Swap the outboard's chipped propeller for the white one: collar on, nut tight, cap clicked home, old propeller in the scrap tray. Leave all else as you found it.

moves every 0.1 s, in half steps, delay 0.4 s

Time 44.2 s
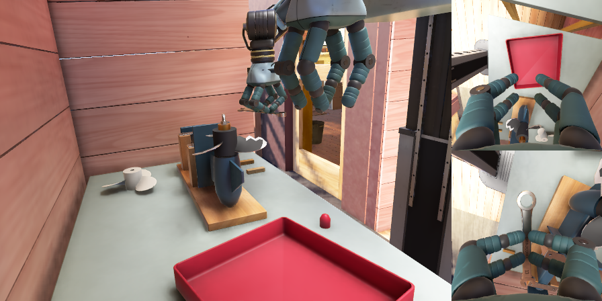C517 R523533447500600500421500439003t519490608i519510609m481510609r481490608e538476524 L530510345500600500412500453026t518521631i519479631m481479631r481521631e589460297

R484480365498504500500e418468368 L502500500
R480484367498506502500e438470370
R477492369e461480372
R477498377498506500500e479488381
R475510400498504500500
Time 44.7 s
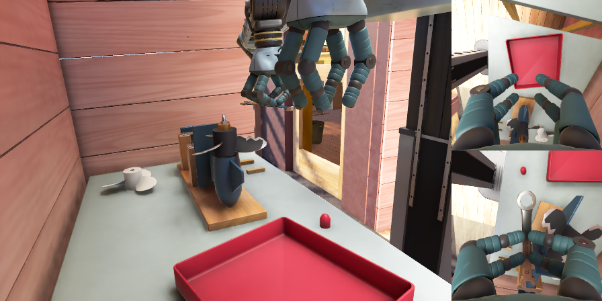C517 R523526420501600501419501442003t519490608i519510609m481510609r481490608e524487498 L530510345500600500412500453026t518521631i519479631m481479631r481521631e589460297

R473522430
R473532466
R475536494
R480530507
R487520511 L502498504500502500500
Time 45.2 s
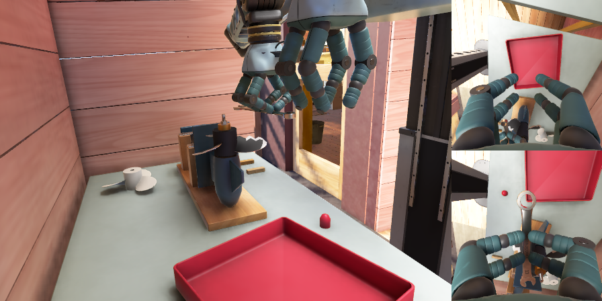C517 R518525396500600501417501445003t519490608i519510609m481510609r481490608e515483472 L530510344500600500412500453026t518521631i519479631m481479631r481521631e589460296

R495510508
hold
hold
hold
hold
